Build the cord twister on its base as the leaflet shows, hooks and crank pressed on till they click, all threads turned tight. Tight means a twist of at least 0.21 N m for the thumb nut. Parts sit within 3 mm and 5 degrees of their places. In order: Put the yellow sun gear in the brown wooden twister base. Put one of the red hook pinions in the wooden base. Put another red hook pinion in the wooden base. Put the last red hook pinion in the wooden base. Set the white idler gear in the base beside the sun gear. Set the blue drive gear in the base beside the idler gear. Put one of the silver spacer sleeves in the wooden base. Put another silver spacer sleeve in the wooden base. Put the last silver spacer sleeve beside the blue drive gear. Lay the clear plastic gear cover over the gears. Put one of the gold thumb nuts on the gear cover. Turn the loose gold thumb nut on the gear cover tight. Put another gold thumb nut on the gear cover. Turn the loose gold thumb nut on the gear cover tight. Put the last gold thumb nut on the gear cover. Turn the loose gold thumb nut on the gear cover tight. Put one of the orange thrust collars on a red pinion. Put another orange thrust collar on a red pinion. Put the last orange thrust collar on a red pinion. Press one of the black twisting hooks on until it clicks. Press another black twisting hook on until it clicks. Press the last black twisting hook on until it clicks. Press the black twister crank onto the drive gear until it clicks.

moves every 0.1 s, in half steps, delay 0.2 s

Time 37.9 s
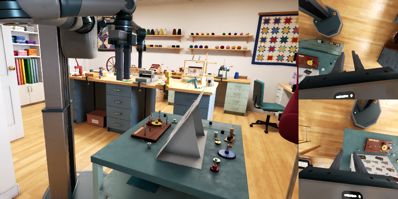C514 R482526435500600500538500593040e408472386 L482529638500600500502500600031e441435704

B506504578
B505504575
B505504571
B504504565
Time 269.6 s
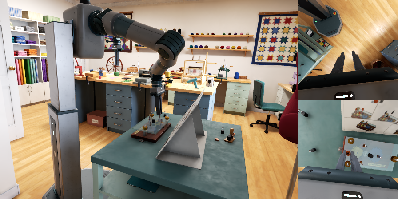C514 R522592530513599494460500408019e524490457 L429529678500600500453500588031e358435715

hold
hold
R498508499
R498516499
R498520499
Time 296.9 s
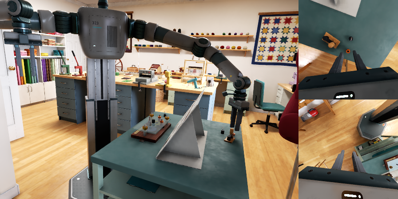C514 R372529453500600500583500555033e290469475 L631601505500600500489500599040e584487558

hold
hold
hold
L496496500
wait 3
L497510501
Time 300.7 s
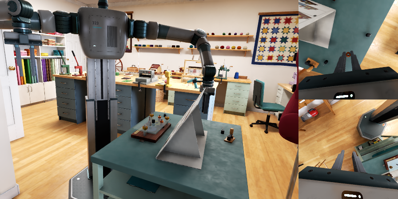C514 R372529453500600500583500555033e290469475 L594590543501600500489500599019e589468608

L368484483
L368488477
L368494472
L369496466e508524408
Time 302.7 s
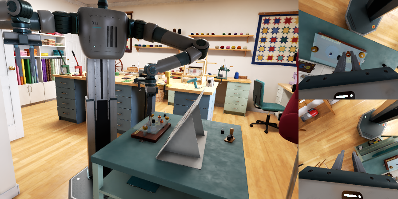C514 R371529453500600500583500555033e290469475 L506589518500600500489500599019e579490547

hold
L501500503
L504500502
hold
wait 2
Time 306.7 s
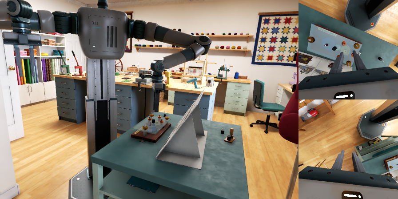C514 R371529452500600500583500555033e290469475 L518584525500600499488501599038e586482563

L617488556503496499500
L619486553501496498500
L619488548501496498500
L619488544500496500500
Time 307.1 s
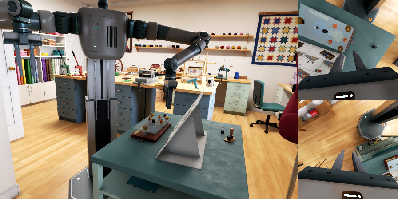C514 R372529453500600500583500555033e290469475 L538581535500600499486500599038e590473589

L622488538500496500500
L625486531500494500500
L625486522
L626486512501494498500
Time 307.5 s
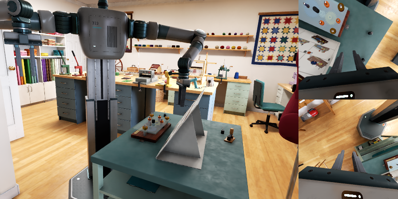C514 R372529453500600500583500555033e290469475 L560579543500600500484500599038e588468610

L624486497499494497500
L623486481499494497500
L616486464501494498500
L608486444501494498500e519496436
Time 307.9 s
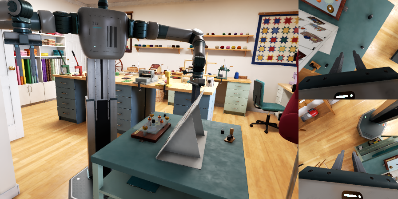C514 R372529453500600500583500555033e290469475 L582577545500600500480500598038e586466618

L597488427501494498500e519498413
L583490410499494497500e519496400
L569494398499494497500
L554504393499494497500
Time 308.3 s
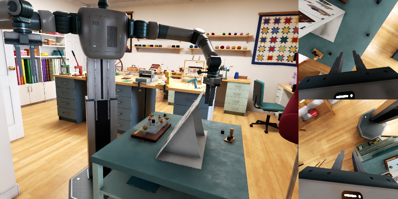C514 R372529453500600500583500555033e290469475 L602575537499600500476500597038e589465609

L539518394
L526544412501496498500
L516568432
L508584457498498499500
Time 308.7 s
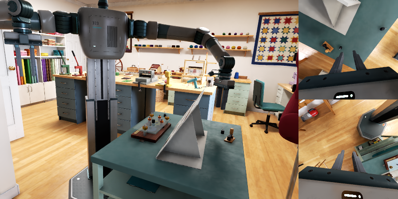C514 R372529453500600500583500555033e290469475 L613576518500600500473500596038e591467589

L503588477
L499578493
L497564501
L497538501
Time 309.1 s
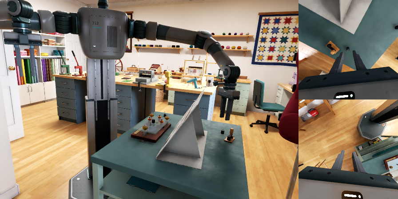C514 R372529452500600500583500555033e290469475 L616589508499600500472500596038e589474574

hold
hold
hold
L498498504
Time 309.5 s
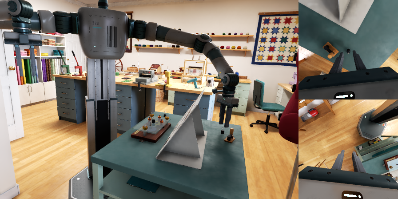C514 R372529453500600500583500555033e290469475 L616598507500600500472500596038e588479570

hold
hold
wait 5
L496514503e496504480
L498532504e493516474
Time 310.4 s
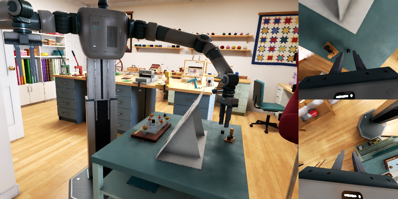C514 R372529453500600500583500555033e290469475 L616598508500600500472500596038e588479570

L499546502e489530472
L500548504
L499540502
L498530504
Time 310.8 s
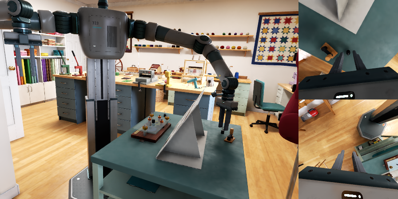C514 R372529453500600500583500555033e290469475 L616604508500600500472500596038e587481568

L499516502
hold
hold
hold
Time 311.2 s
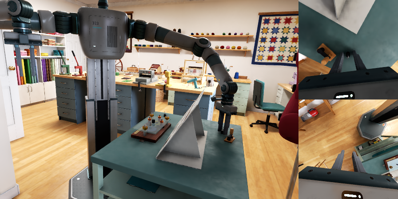C514 R372529453500600500583500555033e290469475 L616610508500600500472500596038e586486566

L499498502500498500462
hold
hold
hold
hold
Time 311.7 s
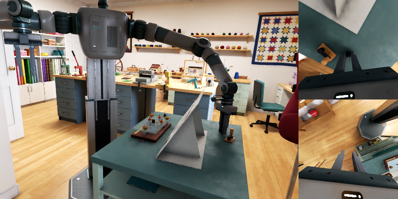C514 R372529453500600500583500555033e290469475 L616610508500600500471500596017e586486565

hold
hold
hold
L498498499
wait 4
L499470502
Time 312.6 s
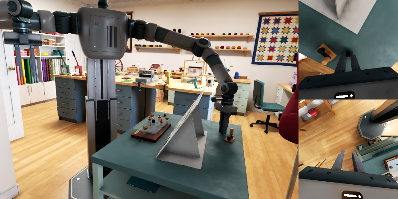C514 R372529453500600500583500555033e290469475 L616610508500600500471500596017e585486565

L498438504
L498406504
L496390507
L495380511500502500500
L492380521
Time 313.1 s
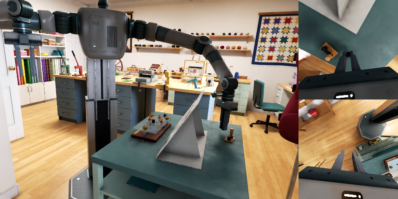C514 R372529452500600500583500555033e290469475 L616601508500600500471500596017e588481569

L481392542502504501500e511440572
L469408563502504501500
L449426580502506501500
L430440586502508501500
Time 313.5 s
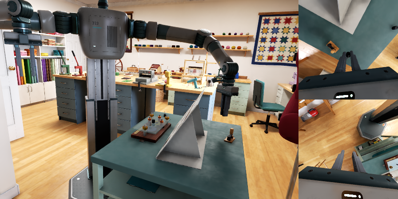C514 R372529453500600500583500555033e290469475 L615581511501600499472501596017e590469581

L412450579501508503500
L397458567501508503500
L385466552501508503500
L377476539502508501500
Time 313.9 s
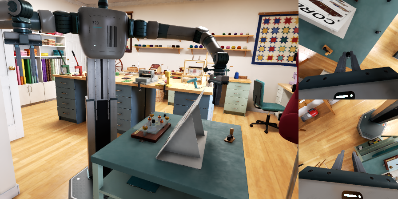C514 R372529453500600500583500555033e290469475 L604569525501600500477501597017e590464601

L374490529502506501500
L371506521501506503500
L370522514501506503500
L371532507499506502500
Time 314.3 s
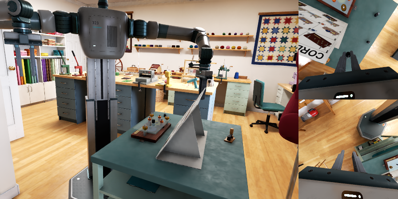C514 R372529453500600500583500555033e290469475 L583564532501600500481500598017e588464611

L372540501499506502500e511512434
L372542497e512514419
L374542493499504502500
L375542491501504503500
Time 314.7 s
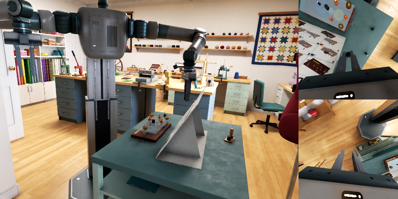C514 R372529453500600500583500555033e290469475 L561570534501600500484500599017e589466605

L377542490500504500500
L383542488500504500500e492548377
L399542488e486548388
L420542489499502502500
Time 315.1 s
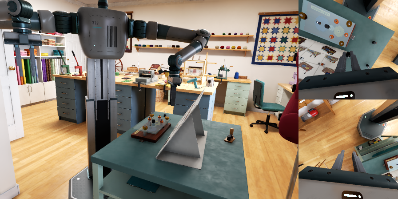C514 R372529452500600500583500555033e290469475 L539578532501600500487500599017e590471586

L449544495499502502500
L471542499
L488530501
hold
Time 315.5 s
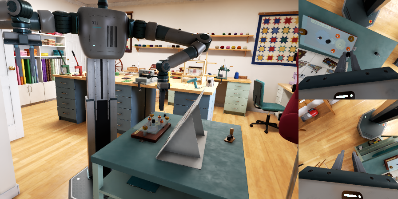C514 R371529452500600500583500555033e290469475 L524585530501600500488500599017e588480569

hold
hold
hold
hold
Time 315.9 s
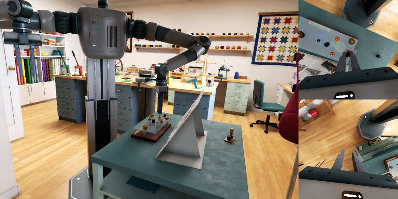C514 R371529453500600500583500555033e290469475 L522589530500600500489500599017e587483568

L501498503
hold
L501500503
L501500503
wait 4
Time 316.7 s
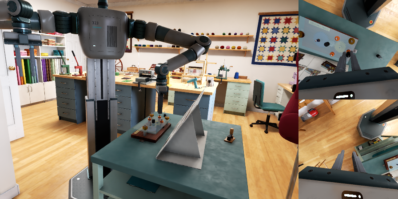C514 R371529453500600500583500555033e290469475 L522589530500600500489500599017e587482568

hold
L499502502
L499504502
L499508502
L499510502
L499510502
L499510502
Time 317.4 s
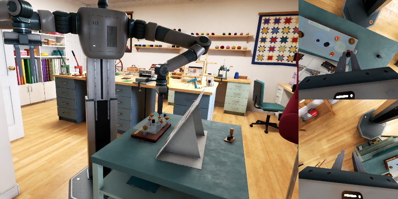C514 R371529453500600500583500555033e290469475 L522591530500600500489500599017e587483568

L501508503
hold
L501506503
L499502502
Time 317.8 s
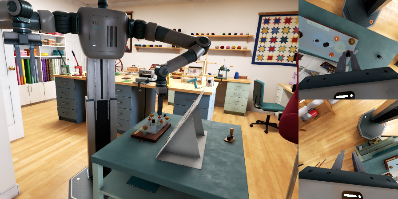C514 R371529453500600500583500555033e290469475 L522592530501600500489500599017e586484567

hold
hold
hold
L501502503
L501506503
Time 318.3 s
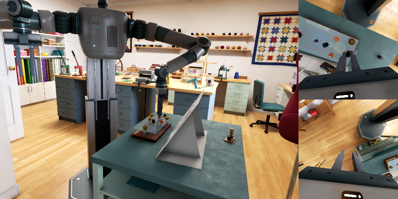C514 R371529453500600500583500555033e290469475 L522593530500600500489500599017e586484567

L501510503
L499512502
L499512502
L499514502
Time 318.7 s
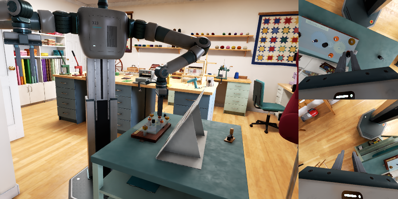C514 R371529453500600500583500555033e290469475 L522594530500600500489500599017e586485567

L499518502
L499518502
L501520503
L501520503
